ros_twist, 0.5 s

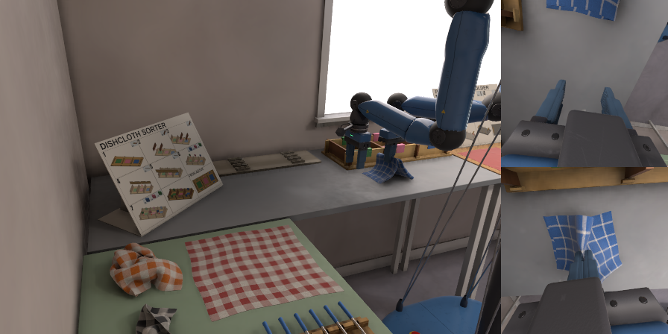R 402 121 76, 1 1 -100, 11 -99 -1, 3. L 372 299 96, 0 0 -100, -100 -1 0, 59. Base. Camera -765 1124 629, 87 -32 -38, -34 -94 0

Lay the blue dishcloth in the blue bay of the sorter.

right_twist: {linear: {x: 0.012, y: -0.013, z: 0.081}, angular: {x: -0.02, y: 0.01, z: -0.07}}
right_gripper: {position: 0.002}
left_twist: {linear: {x: 0.000, y: 0.000, z: 0.000}, angular: {x: 0.00, y: 0.00, z: 0.00}}
left_gripper: {position: 0.059}
cmd_vel: {linear: {x: 0.000, y: 0.000}, angular: {z: 0.000}}
